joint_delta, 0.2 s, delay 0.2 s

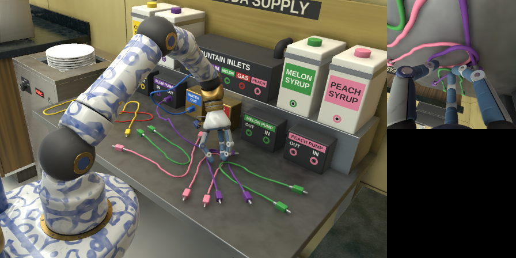R joints -5 49 3 82 -29 69 53, 545 -51 25, -22 -46 -86, 87 -50 4, 20, tips 0 -35 146, 8 5 146, -8 5 147. Torso joints 475. Base. Camera -226 -591 648, 66 57 -49, 67 -74 4

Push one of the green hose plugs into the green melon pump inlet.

R502426530594407408406501t500500500i500500500m500500500 T501 B500500500
